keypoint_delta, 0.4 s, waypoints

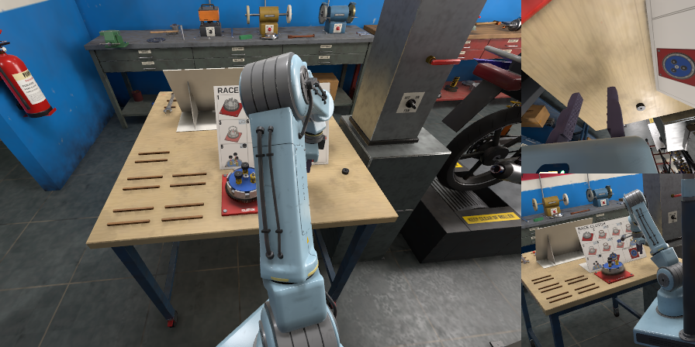R 156 511 633, 0 100 0, 12 0 99, 39. Head -40 42. Camera 610, 0 67 74, 100 0 0

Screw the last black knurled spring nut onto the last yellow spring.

R581522529540499510462500491 E501500
